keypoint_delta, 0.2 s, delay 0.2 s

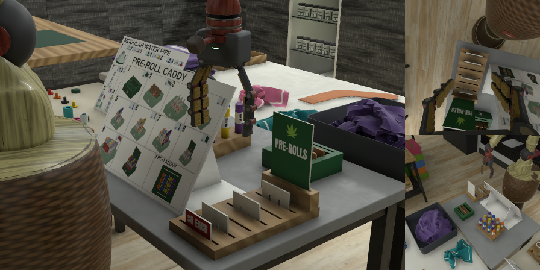R 39 363 1051, 0 100 1, -80 0 60, 98. Base. Camera 598, 0 35 94, 100 0 0

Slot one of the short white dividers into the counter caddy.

R483592483481500480515499516
